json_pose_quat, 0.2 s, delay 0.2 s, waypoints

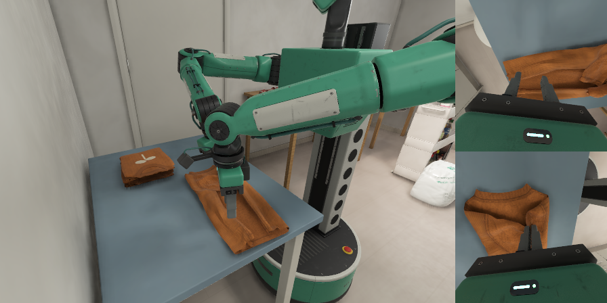R 512 -14 51, -21 1 -98, -98 -7 20, 3. L 617 206 80, -4 1 -100, -41 -91 1, 43. Base. Camera 845 564 433, -47 -76 -44, -85 52 0
{"right": {"position": [0.512, -0.014, 0.051], "rotation": [0.067, 0.726, -0.680, -0.079], "gripper": 0.003}, "left": {"position": [0.617, 0.206, 0.080], "rotation": [0.000, -0.977, 0.211, 0.023], "gripper": 0.043}, "base": [0.000, 0.000, 0.000]}

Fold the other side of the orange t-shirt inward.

{"right": {"position": [0.521, -0.015, 0.043], "rotation": [0.111, 0.725, -0.668, -0.125], "gripper": 0.005}, "left": {"position": [0.622, 0.244, 0.080], "rotation": [-0.001, -0.995, 0.096, 0.035], "gripper": 0.037}}
